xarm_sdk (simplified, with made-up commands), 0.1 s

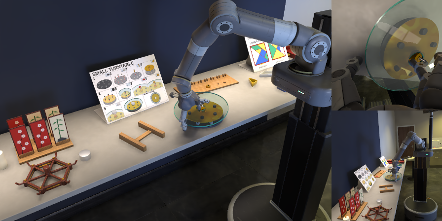R 380 -375 66, -29 -15 -94, -83 -44 33, 131, tips 0 -79 175, 30 122 159, 0 75 178, -30 121 160. Base. Camera 1101 822 972, -36 -77 -53, -89 45 -4
arm.set_servo_cartesian([380.1, -374.5, 65.6, 160.8, 0.1, -62.1])
arm.set_gripper_position(731)
arm.move_thumb(0.0, -79.2, 175.2)
arm.move_index(30.3, 121.7, 158.9)
arm.move_middle(0.0, 75.2, 177.9)
arm.move_ring(-30.3, 120.9, 159.8)
base.move(0.0, 0.0, 0.0)

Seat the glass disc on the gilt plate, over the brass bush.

arm.set_servo_cartesian([387.3, -371.3, 76.0, 153.6, 0.3, -62.1])
arm.move_thumb(0.0, -78.6, 175.2)
arm.move_index(30.3, 124.0, 157.6)
arm.move_middle(0.0, 75.9, 177.9)
arm.move_ring(-30.3, 123.4, 157.4)
